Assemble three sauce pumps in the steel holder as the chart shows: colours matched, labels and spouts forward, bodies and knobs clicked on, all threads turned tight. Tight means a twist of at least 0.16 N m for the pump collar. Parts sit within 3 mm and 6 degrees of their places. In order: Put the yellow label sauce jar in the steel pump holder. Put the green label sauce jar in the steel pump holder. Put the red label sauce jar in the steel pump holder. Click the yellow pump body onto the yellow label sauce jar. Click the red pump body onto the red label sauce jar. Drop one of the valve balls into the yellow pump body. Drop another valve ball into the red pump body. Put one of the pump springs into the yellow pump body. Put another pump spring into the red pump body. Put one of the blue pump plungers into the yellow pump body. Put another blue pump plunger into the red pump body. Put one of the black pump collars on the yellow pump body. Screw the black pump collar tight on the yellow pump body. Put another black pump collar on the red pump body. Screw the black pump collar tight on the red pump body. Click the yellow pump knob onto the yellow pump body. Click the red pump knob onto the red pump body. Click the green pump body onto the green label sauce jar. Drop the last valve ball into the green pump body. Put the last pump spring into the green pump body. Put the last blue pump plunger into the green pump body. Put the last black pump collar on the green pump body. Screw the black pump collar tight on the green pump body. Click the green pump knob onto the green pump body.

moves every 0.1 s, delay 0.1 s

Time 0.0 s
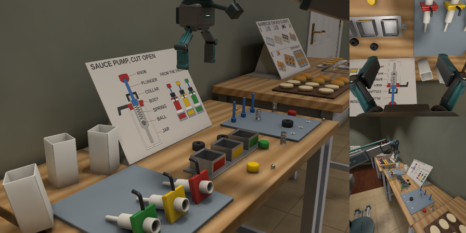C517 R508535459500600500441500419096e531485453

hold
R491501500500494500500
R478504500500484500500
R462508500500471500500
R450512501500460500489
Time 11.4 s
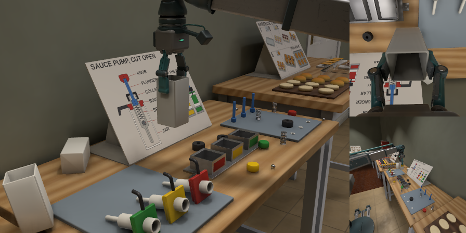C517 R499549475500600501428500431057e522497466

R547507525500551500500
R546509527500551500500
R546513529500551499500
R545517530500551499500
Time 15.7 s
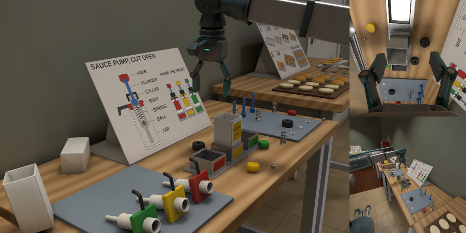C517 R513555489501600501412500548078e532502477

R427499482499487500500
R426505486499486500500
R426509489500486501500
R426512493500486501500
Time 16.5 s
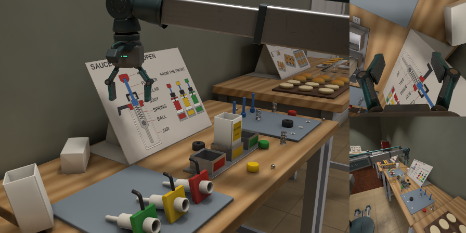C517 R464560481501600500402501517080e487506473

R433531506500487501500
R438539508500488501500
R445545508500489500500
R461546506500491500500
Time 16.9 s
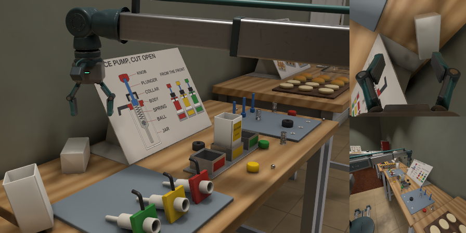C517 R437573483500600500400500499080e459519476

R476540504500493501500
R490526502
hold
R500503500
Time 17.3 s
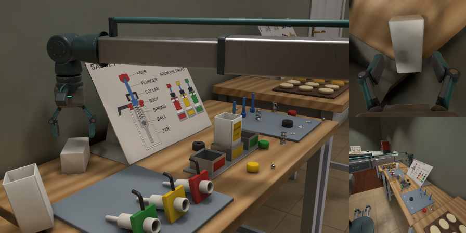C517 R429585485500600500400500492080e453528477

hold
hold
R500513499
R501526499499499499500
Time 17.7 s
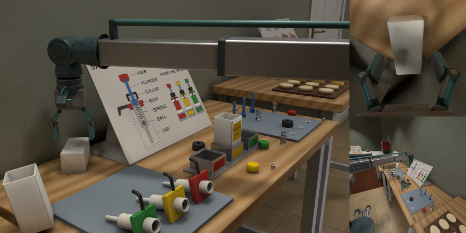C517 R429586485499600500400500492080e453530477

R501534499
R500530500
R500522500
R500515500
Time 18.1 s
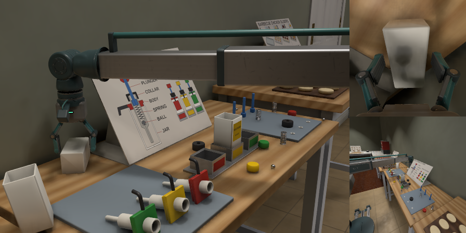C517 R429596484501600499400500491080e453538478

R500508500
hold
hold
R500500500500500500460
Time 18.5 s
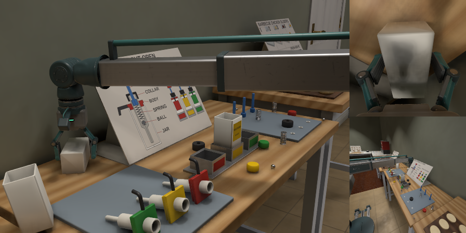C517 R429600484500600499400500491080e453541478

R500500500500500500460
R500500500500500500460
hold
R500500500500500500460
R500500500500500500460
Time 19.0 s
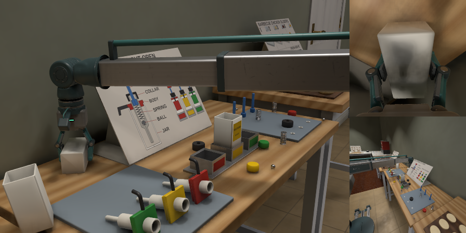C517 R429600484500600499400500491057e453541478

R500500500500500500490
R500500500500500500490
R500500500500500500490
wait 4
R503489498500494500500
R506480495500485500500
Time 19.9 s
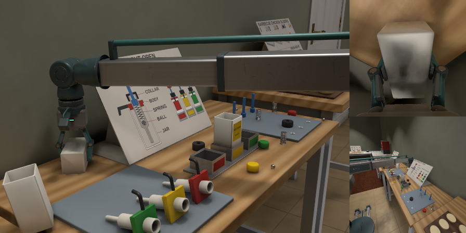C517 R429600484500600499400500491057e453541478

R514476489500472500500
R521480484500462500500
R526487481500455500500
R527491480500453500500
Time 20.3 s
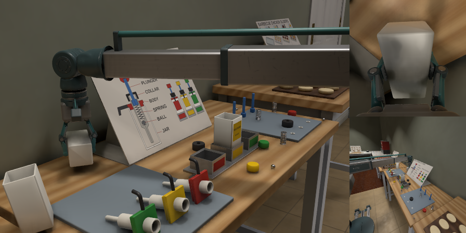C517 R433593481500600500407500462057e457535474

R526494481500452500500
R525496482500452500500
R525497482500452500500
R525497482500452500500
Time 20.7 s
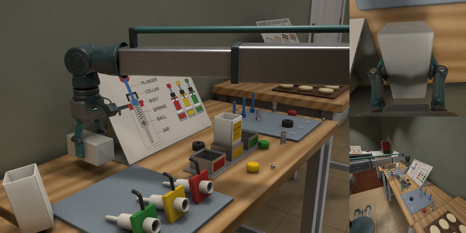C517 R444590474500600500450500413057e469533466

R524498482500452500500
R524499482500452499500
R524499482500452499500
R525500482500452499500
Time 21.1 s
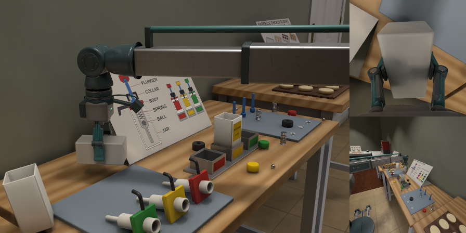C517 R453590467500600500508500400057e478532460

R526501481500452500500
R526502481500452500500
R527503480500452500500
R527505480500453500500
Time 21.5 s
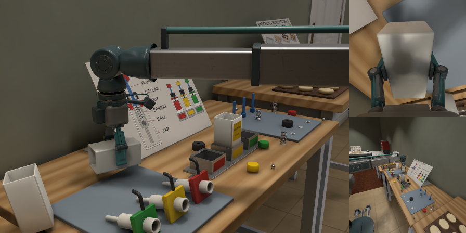C517 R461590461500600501557500418057e485532456

R524510482500459500500
R519513486500467499500
R511510492500480499500
hold
